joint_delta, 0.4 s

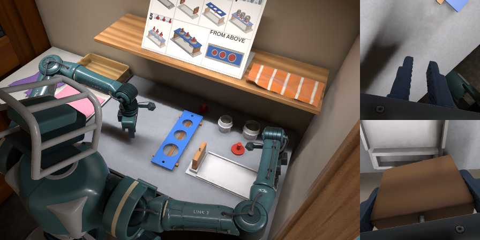R joints 119 74 -117 83 82 -91 83, 453 -562 110, 5 -26 -96, 98 22 -1, 100. L joints 111 17 -95 107 -70 85 24, 361 1 135, 0 0 -100, -90 -43 0, 20. Torso joints 299. Base. Camera -222 -481 1012, 62 29 -73, 45 -89 3

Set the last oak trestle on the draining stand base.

R490517484507494496614490 L501500501500502501500500 T499 B500500500
